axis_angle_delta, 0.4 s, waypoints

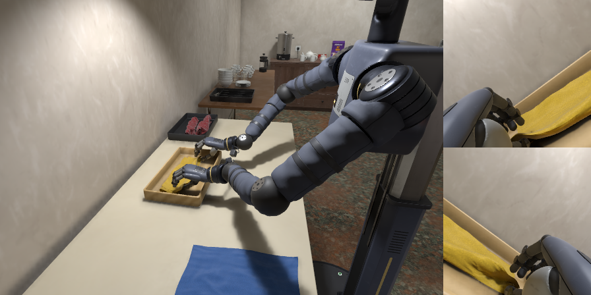R 632 -225 837, 63 0 -78, 78 0 63, 19, tips 15 30 125, 21 63 125, 4 64 126, -13 64 122, -27 66 109. L 638 8 836, 63 0 -78, -78 0 -63, 19, tips 15 -30 124, 21 -63 125, 4 -63 125, -13 -64 122, -27 -66 109. Base. Camera 302 801 1409, 19 -88 -44, -98 -21 -1

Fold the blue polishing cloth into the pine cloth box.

right position: -0.8 0.0 0.2; gripper: 1.9; thumb: 0.0 -0.1 0.0; index: 0.0 0.0 0.0; middle: 0.0 0.0 0.0; ring: 0.0 0.0 0.0; little: 0.0 -0.1 0.0
left position: -1.0 -0.2 0.2; gripper: 1.9; thumb: 0.0 0.0 0.0; index: 0.0 -0.1 0.0; middle: 0.0 0.0 0.0; ring: 0.0 0.0 0.0; little: -0.1 0.1 0.0
base: 0.0 0.0 -0.1
